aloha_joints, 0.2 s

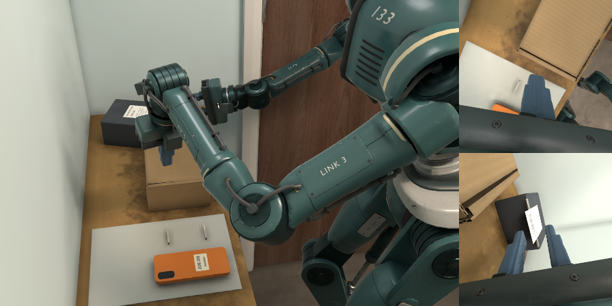R joints 0 48 -34 102 -57 -28 15, 516 -295 858, 98 7 -19, 19 -2 98, 28. L joints 53 14 -54 89 54 -95 -6, 496 12 924, 11 -23 -97, -89 -46 1, 0. Torso joints 433. Base. Camera 322 872 1571, 4 -81 -59, -100 -5 0
[0.927, 0.251, -0.945, 1.557, 0.936, -1.657, -0.099, 0.00, -0.007, 0.838, -0.589, 1.783, -0.987, -0.493, 0.262, 0.26, 0.433, 0.000, 0.000, 0.000]

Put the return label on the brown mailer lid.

[0.928, 0.251, -0.945, 1.556, 0.936, -1.657, -0.100, 0.00, -0.008, 0.797, -0.564, 1.739, -1.080, -0.462, 0.320, 0.20, 0.433, 0.000, 0.000, 0.000]
